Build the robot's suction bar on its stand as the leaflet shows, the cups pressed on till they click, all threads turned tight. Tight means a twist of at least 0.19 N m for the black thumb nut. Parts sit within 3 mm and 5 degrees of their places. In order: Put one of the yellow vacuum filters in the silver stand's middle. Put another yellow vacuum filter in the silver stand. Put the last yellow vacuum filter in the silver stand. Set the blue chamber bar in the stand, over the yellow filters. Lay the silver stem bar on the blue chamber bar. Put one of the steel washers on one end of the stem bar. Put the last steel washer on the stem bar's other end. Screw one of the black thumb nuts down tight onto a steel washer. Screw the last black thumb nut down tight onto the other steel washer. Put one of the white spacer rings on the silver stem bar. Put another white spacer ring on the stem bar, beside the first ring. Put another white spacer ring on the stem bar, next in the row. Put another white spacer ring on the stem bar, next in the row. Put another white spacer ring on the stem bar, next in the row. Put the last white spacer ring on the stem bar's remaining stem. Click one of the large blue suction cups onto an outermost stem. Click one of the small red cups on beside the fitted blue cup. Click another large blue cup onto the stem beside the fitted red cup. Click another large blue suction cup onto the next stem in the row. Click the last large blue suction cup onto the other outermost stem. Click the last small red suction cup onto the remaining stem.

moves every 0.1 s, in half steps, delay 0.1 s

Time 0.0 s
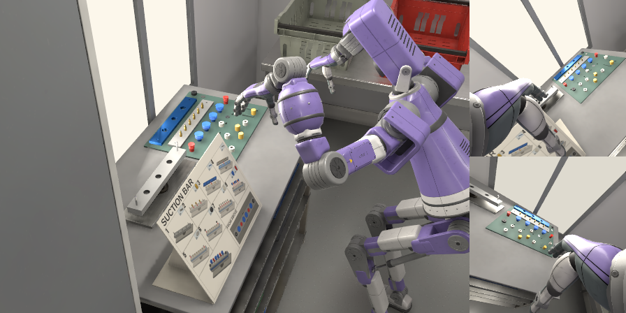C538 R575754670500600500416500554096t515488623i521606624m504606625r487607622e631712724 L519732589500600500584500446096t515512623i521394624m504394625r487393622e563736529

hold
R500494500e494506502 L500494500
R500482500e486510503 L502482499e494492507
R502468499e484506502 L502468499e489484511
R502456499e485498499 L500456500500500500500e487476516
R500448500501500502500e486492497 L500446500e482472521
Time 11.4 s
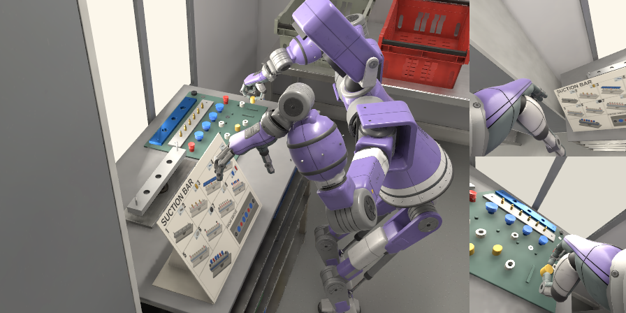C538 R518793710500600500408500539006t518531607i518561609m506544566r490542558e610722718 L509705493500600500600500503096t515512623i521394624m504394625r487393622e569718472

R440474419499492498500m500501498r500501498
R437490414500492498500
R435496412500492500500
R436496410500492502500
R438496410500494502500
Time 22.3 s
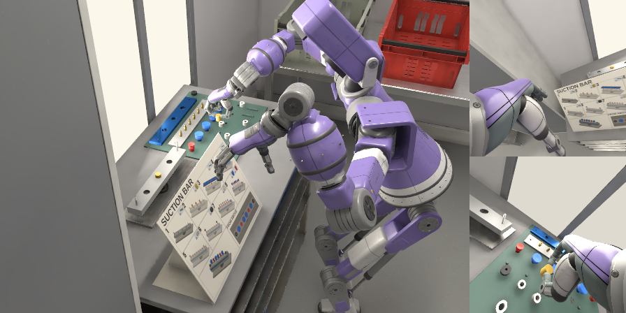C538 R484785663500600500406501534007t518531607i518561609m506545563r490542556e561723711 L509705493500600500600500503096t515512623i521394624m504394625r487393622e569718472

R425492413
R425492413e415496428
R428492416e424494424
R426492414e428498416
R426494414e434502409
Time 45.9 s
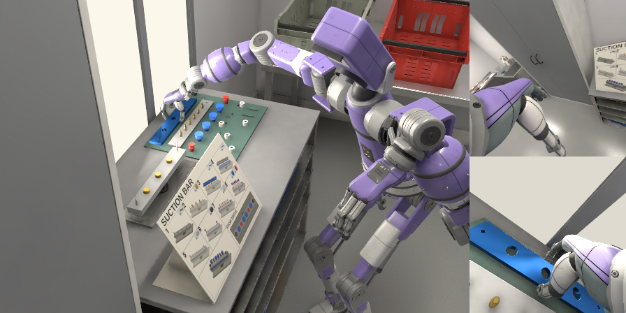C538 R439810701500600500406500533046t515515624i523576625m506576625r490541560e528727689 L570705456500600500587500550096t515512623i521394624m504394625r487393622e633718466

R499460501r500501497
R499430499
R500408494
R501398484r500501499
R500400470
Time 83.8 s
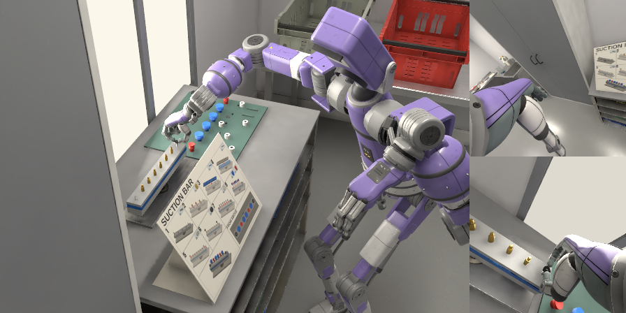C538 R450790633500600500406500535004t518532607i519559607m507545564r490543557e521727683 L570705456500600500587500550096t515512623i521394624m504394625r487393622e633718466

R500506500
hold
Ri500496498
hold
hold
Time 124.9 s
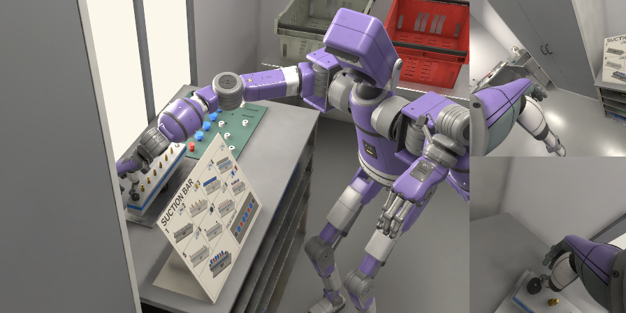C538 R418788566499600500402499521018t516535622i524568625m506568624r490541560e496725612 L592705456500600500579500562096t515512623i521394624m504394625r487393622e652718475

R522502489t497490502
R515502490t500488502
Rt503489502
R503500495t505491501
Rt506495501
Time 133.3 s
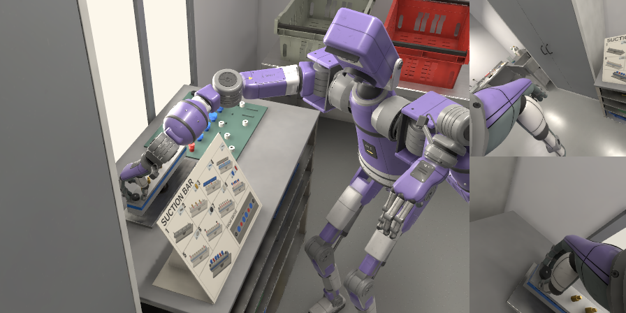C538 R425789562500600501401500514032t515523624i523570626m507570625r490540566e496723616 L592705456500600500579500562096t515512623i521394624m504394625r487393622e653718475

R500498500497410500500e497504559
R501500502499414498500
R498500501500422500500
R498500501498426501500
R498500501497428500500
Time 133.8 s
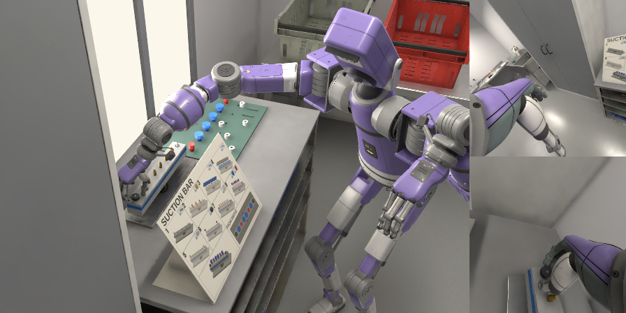C538 R425789562501600501420501440032t515523624i523570626m507570625r490540566e495725628 L592705456500600500579500562096t515512623i521394624m504394625r487393622e653718475

R498500501500430500500
R502500499500440500500
R503502497498466501500
R500502500
hold
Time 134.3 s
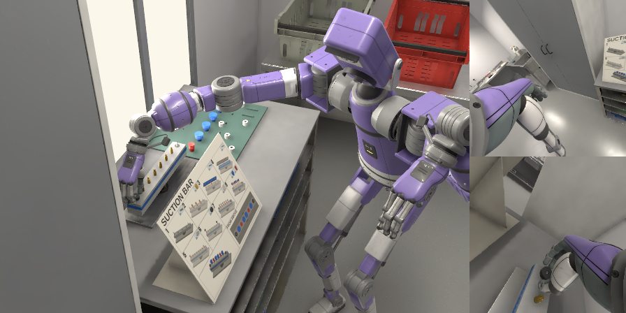C538 R425789562500600500462500408032t515523624i523570626m507570625r490540566e496732619 L592705456500600500579500562096t515512623i521394624m504394625r487393622e653718475

Rt500504500i500495500m500496500
hold
Rt500504500i500494500m500496500
Rt500504500i500494500m500496500
Ri500494500m500496500
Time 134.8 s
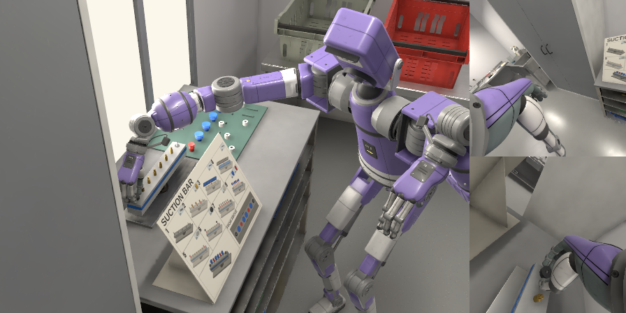C538 R425789562500600500462500407024t515527624i523566626m506566625r490540566e496732619 L592705456500600500579500562096t515512623i521394624m504394625r487393622e653718475

Rt500504500i500499499m500496500
Rt500502500i500496499m500499500
Rt501512497i499492498m500496498r500501499
Rt502518494i498488496m499492496r500500497
Ri498489496
Rt502517494i498488496m499492497r500500497
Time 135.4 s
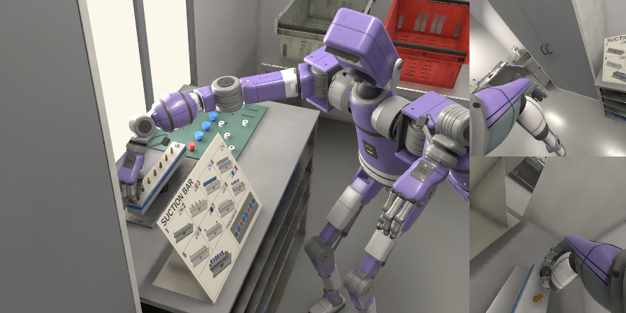C538 R425789562500600500462500407017t515530624i524563626m506563625r490540564e496732619 L592705456500600500579500562096t515512623i521394624m504394625r487393622e653718475

Rt502517495r500500497
hold
Rr500500497
hold
Ri498487496r500501497
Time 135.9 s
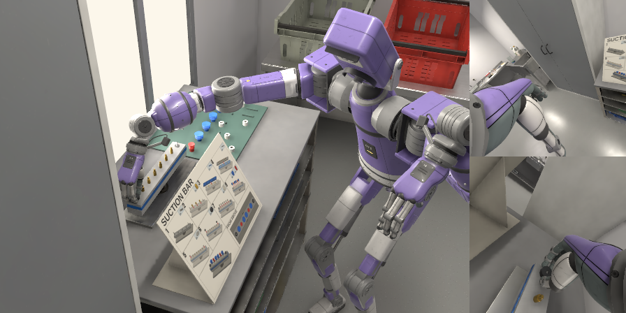C538 R425789562500600500462500407017t515530624i524563626m506563625r490540559e496732619 L592705456500600500579500562096t515512623i521394624m504394625r487393622e653718475

Rt503518494m500492497
hold
Rt503519494r500501499
Rt503520494
Rt503520493i498486496m500491497r500501499
Rt503521493r500501499
Rm500491496
R498500501502520499500t503522492i497486495m500490496
R498500501502544499500i496485495
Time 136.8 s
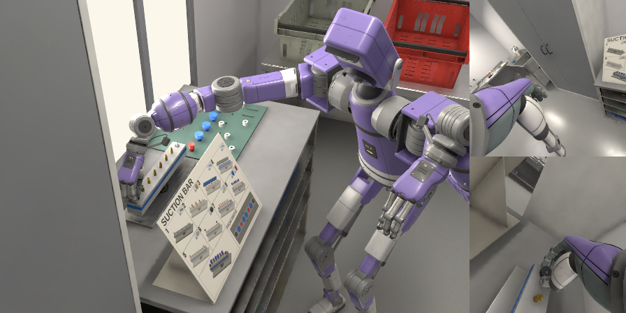C538 R425789562500600500462500407017t515531624i525562626m506562625r490543556e496732619 L592705456500600500579500562096t515512623i521394624m504394625r487393622e653718475

R501500502500556500500t504523492e496474555
R501500502498558501500t506525491
R498502501498560501500m499488495
R498502501500560500500t510525491
R500500503500560500500
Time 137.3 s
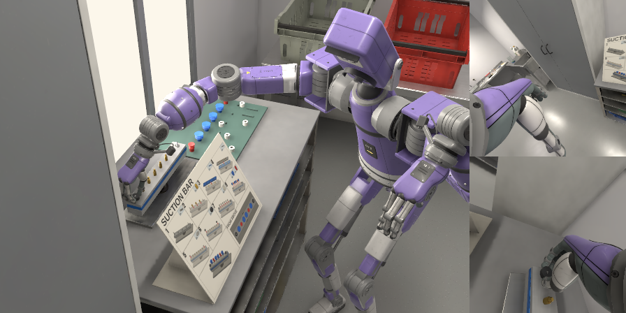C538 R425789562500600500424500435016t510531624i524561626m507563625r490543556e495726629 L592705456500600500579500562096t515512623i521394624m504394625r487393622e653718475

R500502503500562500500e498476478
R498502504500560500500
R498500504502558499500t512525491m499487494
R498500507502548499500
R498500507500534500500m499485493
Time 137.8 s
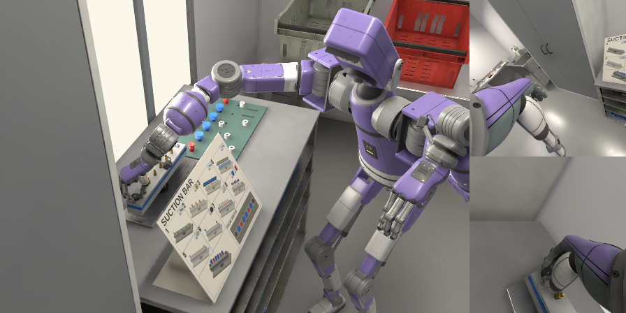C538 R425789561500600500402500482015t513531624i524559626m506565626r490543556e495721623 L592705456500600500579500562096t515512623i521394624m504394625r487393622e653718475

R498500510500526500500
R499500508502524499500
R501500502500496500500
hold
hold
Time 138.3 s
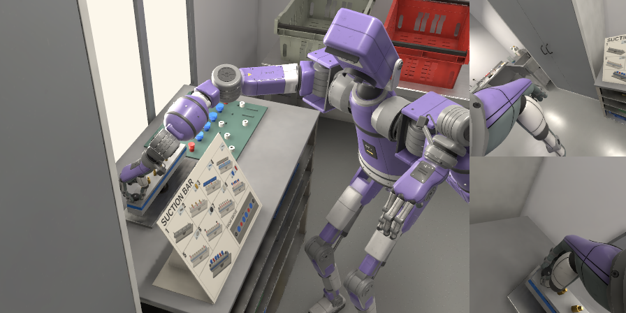C538 R425789561499600500400499499015t514531624i523558625m506564625r490543556e495722620 L592705456500600500579500562096t515512623i521394624m504394625r487393622e652718475

R500500503
hold
R500500503499506498500
R500500503499528498500
R500500503500548500500
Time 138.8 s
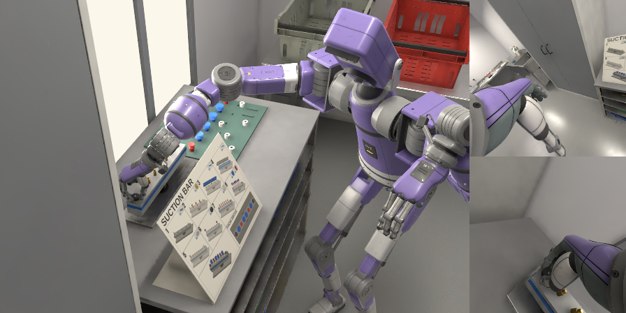C538 R425789561499600499400499497015t515531624i523559625m506564625r490543556e495722620 L592705456500600500579500562096t515512623i521394624m504394625r487393622e653718475

R500500503502538499500
Ri498491496m499484493
hold
hold
hold
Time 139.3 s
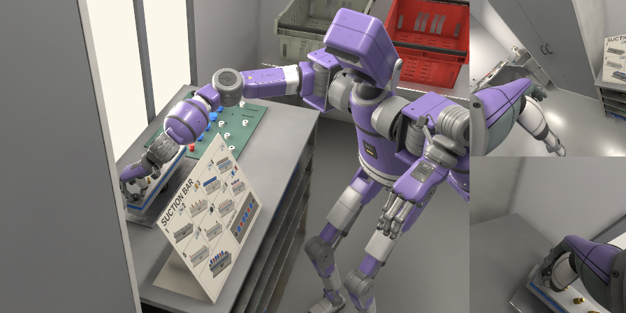C538 R425789560499600499402499519015t513531624i523558625m507566625r490543556e496723614 L592705456500600500579500562096t515512623i521394624m504394625r487393622e653718475

R500500500500500500500
Rt511524491m498483493
hold
hold
R500500500500500500500
Rt499517493m500483492
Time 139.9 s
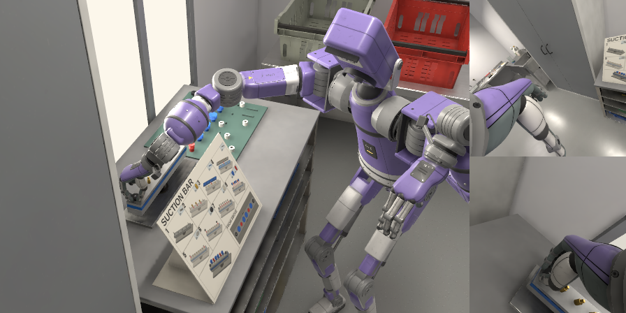C538 R424789560498600499402499518008t522537623i522556624m505564625r490543556e496723614 L592705456500600500579500562096t515512623i521394624m504394625r487393622e653718475

Rt494507497i499493497m500487495
Rt493504497
Rt495504497i499493498
Rt494500499i500496499m500490496r500500501
Rt492487503i501506501m501499498r500499505
Rt491474505i501516502m501508500r500498508
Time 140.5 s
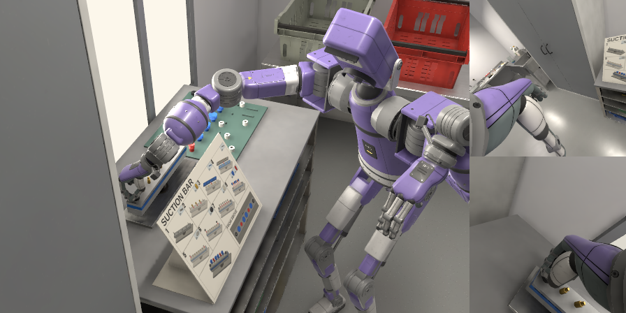C538 R424789560498600499402498518000t525548617i522556625m506562625r490543556e496723614 L592705456500600500579500562096t515512623i521394624m504394625r487393622e653718475

Rt491471506i501518502m500510500r500500507
Rt490472505m500510500r500499505
Rt494485503i500505500m500505501r500499503
Rt499497501i500500499m500501500
Rt501503500
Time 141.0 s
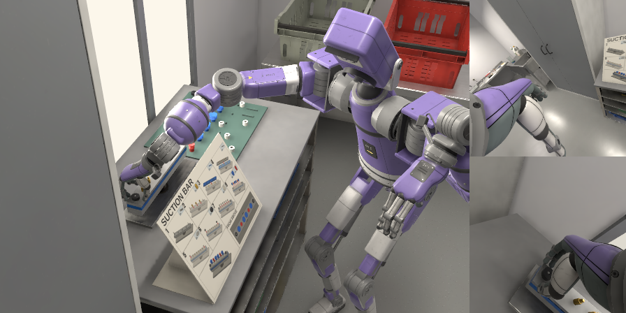C538 R424789560498600499402498518043t514516624i523574626m506574625r490540566e496723614 L592705456500600500579500562096t515512623i521394624m504394625r487393622e653718475

Rt501504500m500499500
hold
Rt500502500
Rt500501500i500499500
Rt500501501
hold
R500488503499502498500
R502468506499504498500t500501500
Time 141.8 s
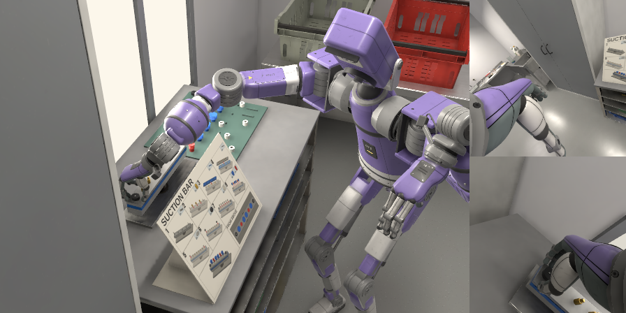C538 R425789560499600499402499518037t515521625i523573626m506572625r490540566e496723614 L592705456500600500579500562096t515512623i521394624m504394625r487393622e653718475

R500452526
R498448551502500499500
R497458578502498499500
R500480594
R498494608502496499500e509488602
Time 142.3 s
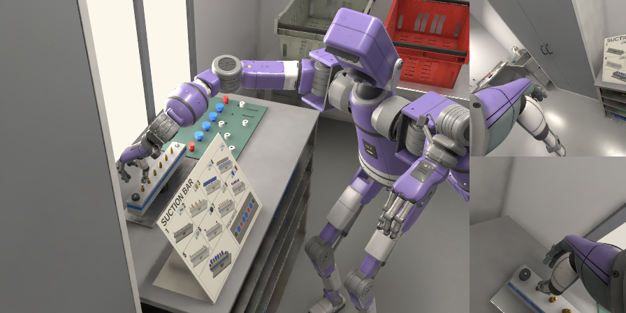C538 R425777573499600499402499519036t515521625i523572626m506572625r490540566e495717625 L592705456500600500579500562096t515512623i521394624m504394625r487393622e653718475

R498496608e514492595
R500496609e520494593
R498498608499498498500
R498498608499496498500
R499498605502496499500
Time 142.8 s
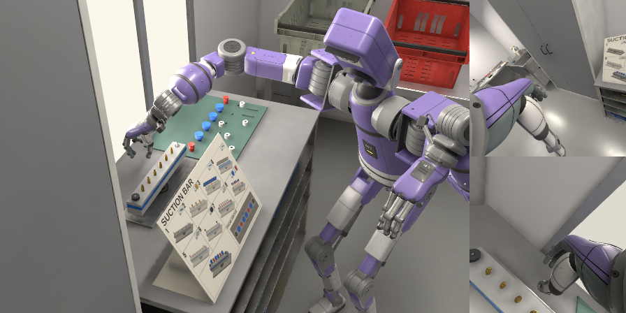C538 R424777602500600499401500516036t515521625i523572626m506572625r490540566e499716651 L592705456500600500579500562096t515512623i521394624m504394625r487393622e653718475

R497498603502498499500
R498498592
R499504571
R500512541500498500500
R498512517
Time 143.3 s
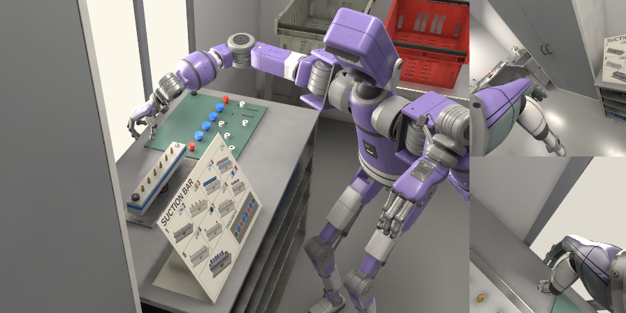C538 R424777625500600500401500515036t515521625i523572626m506572625r490540566e507718668 L592705456500600500579500562096t515512623i521394624m504394625r487393622e653718475

R499508506
hold
hold
hold
B499499494
B498497480
